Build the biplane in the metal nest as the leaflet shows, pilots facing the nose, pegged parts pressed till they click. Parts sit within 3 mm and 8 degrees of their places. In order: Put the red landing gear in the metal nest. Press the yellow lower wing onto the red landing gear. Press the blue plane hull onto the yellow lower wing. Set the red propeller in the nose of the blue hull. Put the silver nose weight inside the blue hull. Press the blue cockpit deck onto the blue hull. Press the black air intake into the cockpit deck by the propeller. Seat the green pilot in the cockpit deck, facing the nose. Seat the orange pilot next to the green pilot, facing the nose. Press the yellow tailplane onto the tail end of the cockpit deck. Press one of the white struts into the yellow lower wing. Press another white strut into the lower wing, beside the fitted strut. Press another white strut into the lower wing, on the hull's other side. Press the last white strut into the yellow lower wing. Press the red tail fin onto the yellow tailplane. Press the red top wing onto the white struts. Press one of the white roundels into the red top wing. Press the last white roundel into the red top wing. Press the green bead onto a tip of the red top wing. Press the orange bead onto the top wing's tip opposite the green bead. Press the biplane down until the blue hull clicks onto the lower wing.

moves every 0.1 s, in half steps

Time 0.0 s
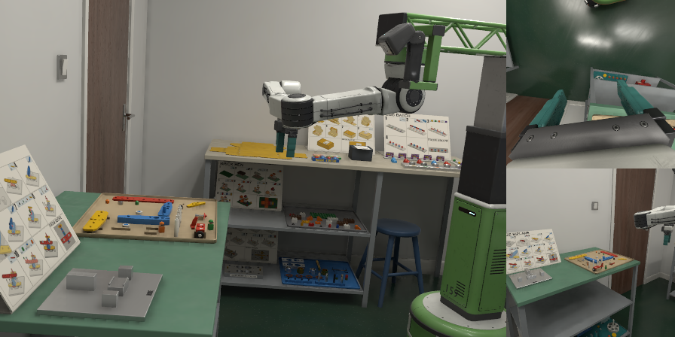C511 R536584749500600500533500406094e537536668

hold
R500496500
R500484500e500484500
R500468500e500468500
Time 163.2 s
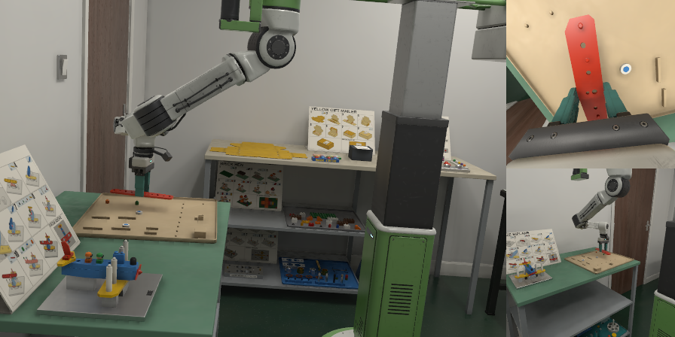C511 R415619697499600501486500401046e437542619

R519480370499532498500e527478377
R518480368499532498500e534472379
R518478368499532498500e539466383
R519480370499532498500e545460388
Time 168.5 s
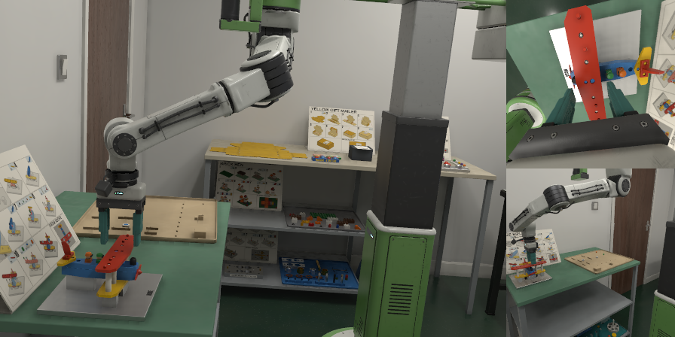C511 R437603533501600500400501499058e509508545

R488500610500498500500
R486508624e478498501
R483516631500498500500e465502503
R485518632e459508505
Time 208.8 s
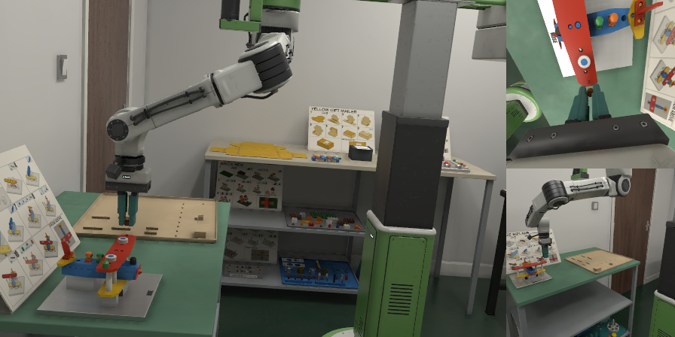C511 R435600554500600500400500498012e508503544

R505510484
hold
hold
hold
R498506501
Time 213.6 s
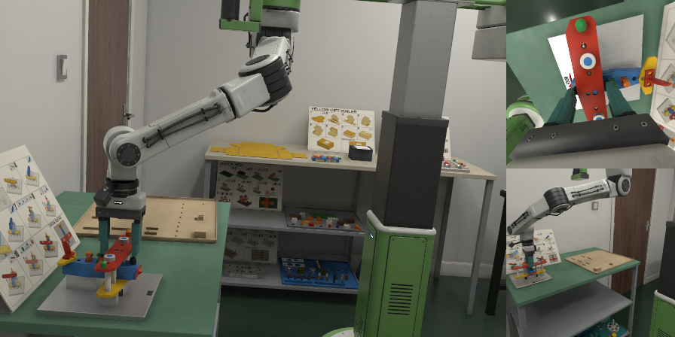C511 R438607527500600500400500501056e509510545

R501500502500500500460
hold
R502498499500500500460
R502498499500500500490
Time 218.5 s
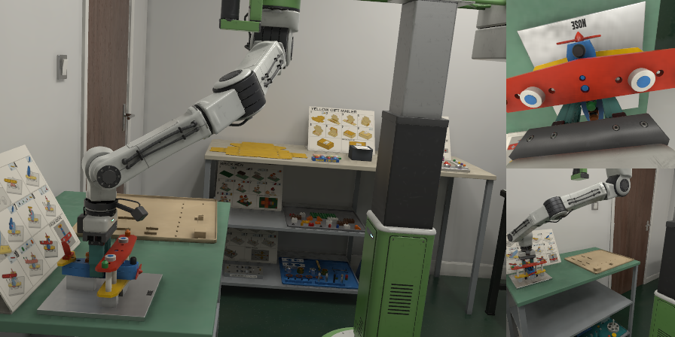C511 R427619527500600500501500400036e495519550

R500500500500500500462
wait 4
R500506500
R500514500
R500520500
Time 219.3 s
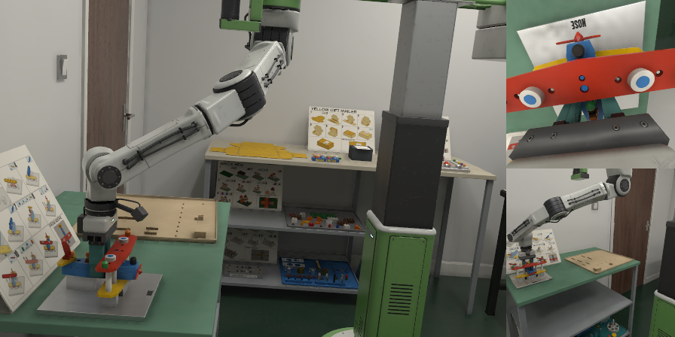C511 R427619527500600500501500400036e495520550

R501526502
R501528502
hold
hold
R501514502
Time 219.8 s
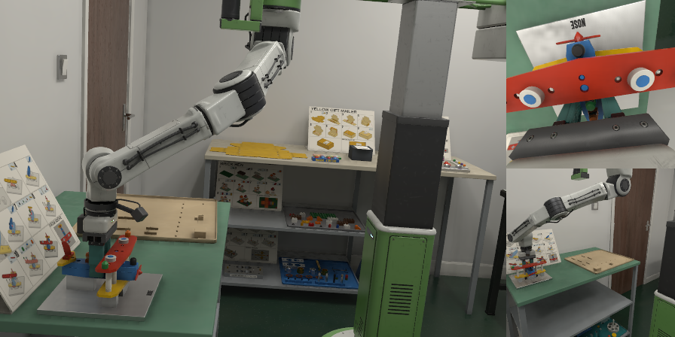C511 R427619527500600500501500400036e495520550

R501502502500498500514
R501500502
R501500502500500500500
hold
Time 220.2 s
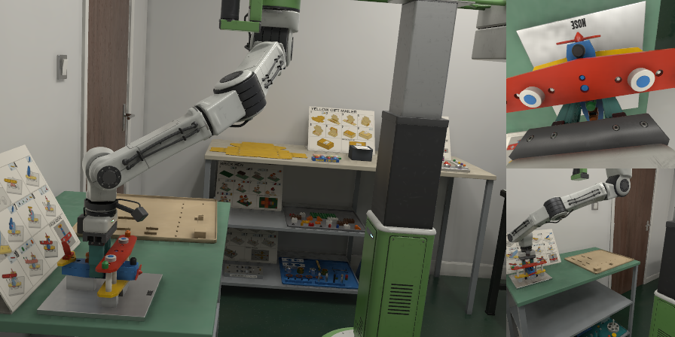C511 R427619527500600500501500400043e496520550

hold
hold
R500498500
R500492500
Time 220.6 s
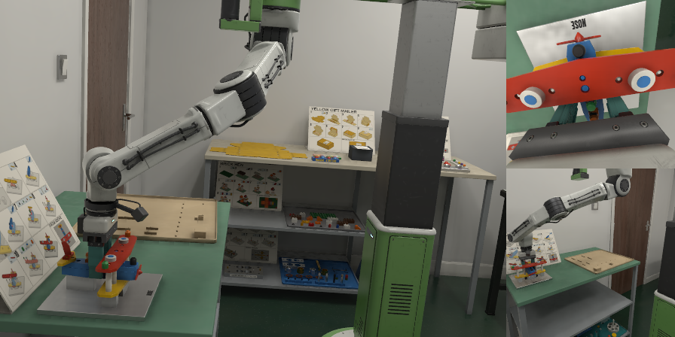C511 R427619527500600500501500400050e496520550

R500484500
R500480500
R500482500
hold
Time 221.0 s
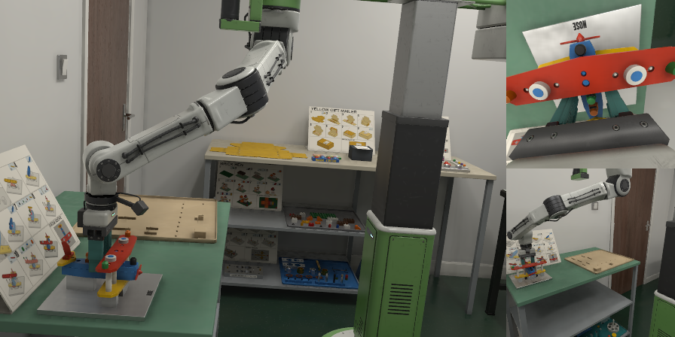C511 R427615527500600500501500400050e497518549

R502496499
hold
R500500500500500500460
R498500501500500500460
R498500501500500500460
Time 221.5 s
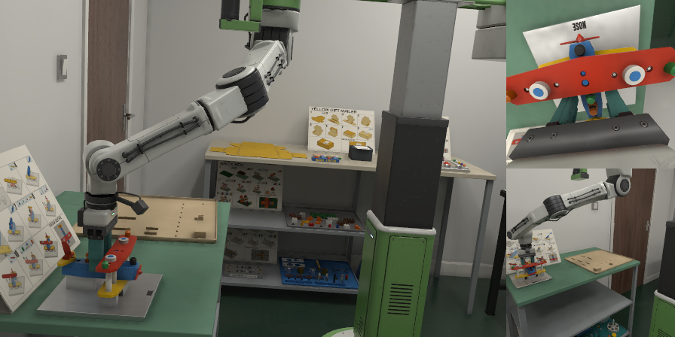C511 R427615527500600500501500400050e497517549

hold
hold
R501500502500500500460
R501500502500500500464
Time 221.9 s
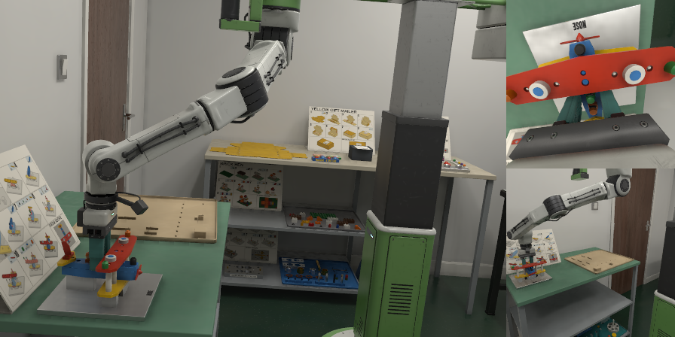C511 R427615527500600500501500400035e497517549

hold
R502498499
R502494499
R502492499
hold
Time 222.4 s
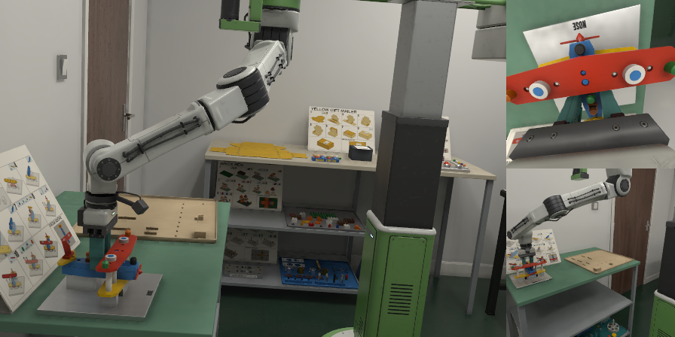C511 R427615527499600500501500400035e497517549

hold
hold
R501502502
R501506502499500498515
hold
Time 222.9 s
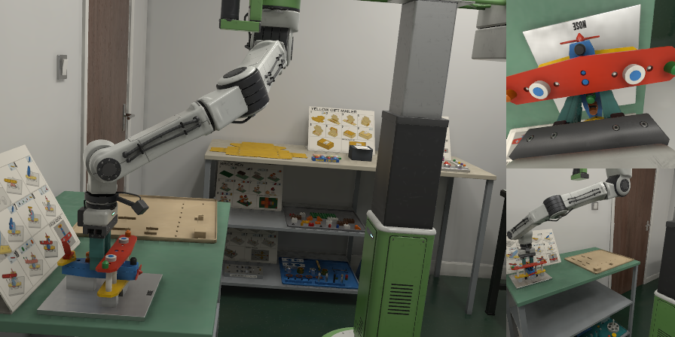C511 R427615527499600500501500400035e497518549

hold
hold
hold
hold
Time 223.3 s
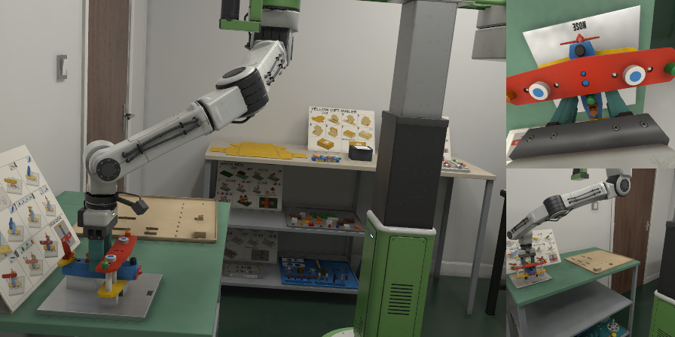C511 R427615527500600499501499400050e497518549

R500498500
R500486500e499486496
R500472500e504476492
R500454500e509468489
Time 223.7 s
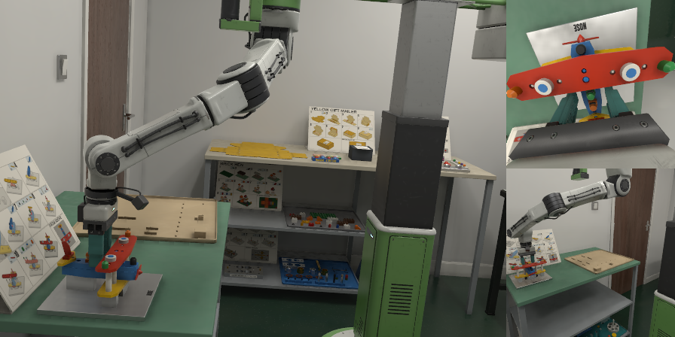C511 R427612527500600499501499400050e497515548

R500442500e513462488
R500432500e513458488
R500426500502500499540e515454489
R503416500502500499540
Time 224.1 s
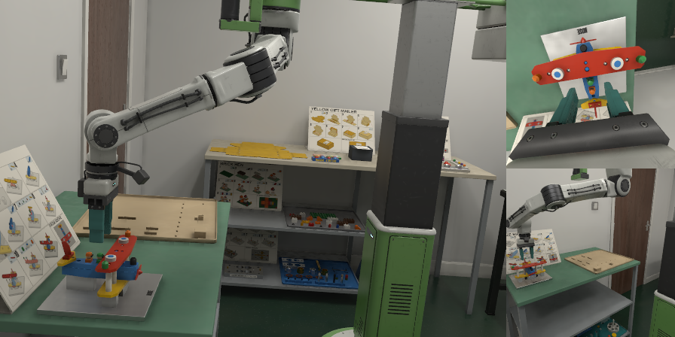C511 R427597527500600500501500400050e500506545

R506408501500500500540e530460491
R513406501500500500540e537470493
R517414500500500500540e538478495
R514434499500500500540e528486497
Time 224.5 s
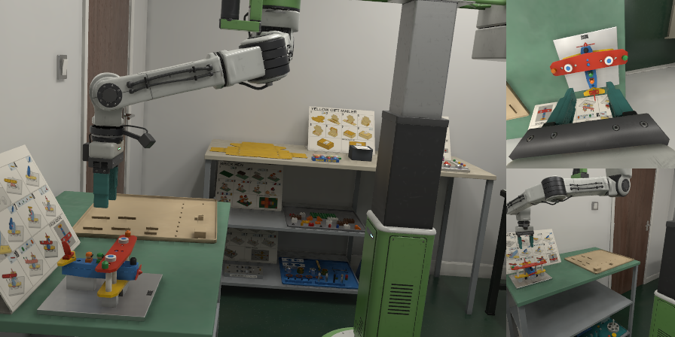C511 R430578527499600499501499400062e507499544

R510460500502500499537e516488498
R503480500
R501494502
hold
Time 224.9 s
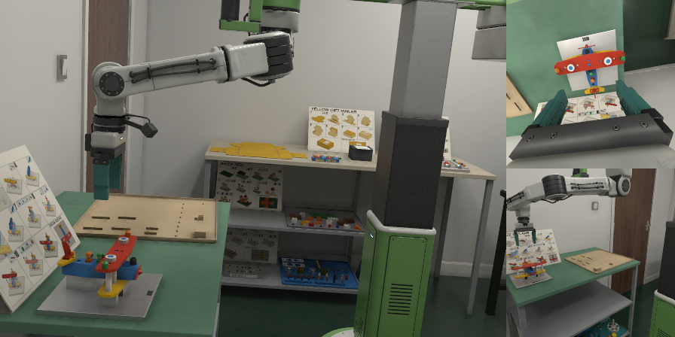C511 R430574528500600500501500400090e509497543

hold
hold
hold
hold
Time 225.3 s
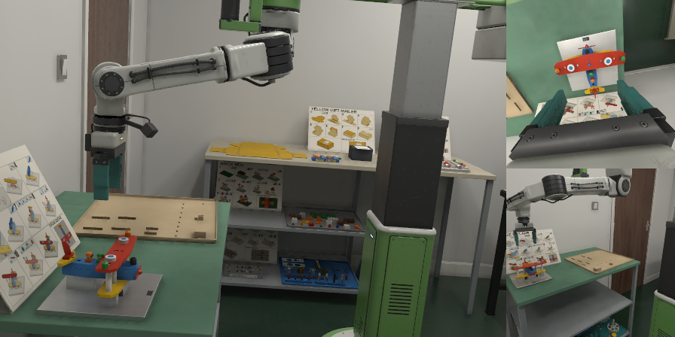C511 R430574527500600500501500400094e509497543

hold
hold
hold
hold
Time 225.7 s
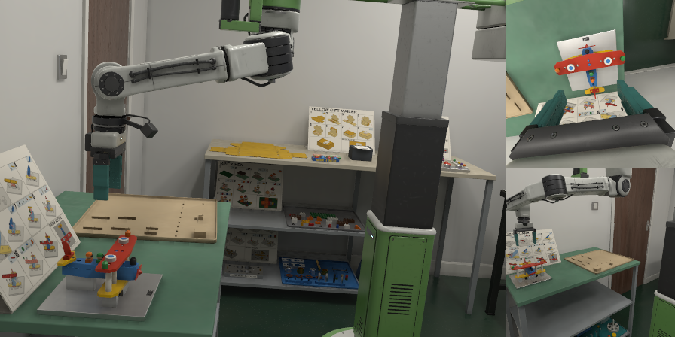C511 R430574527500600500501500400094e509497543

done
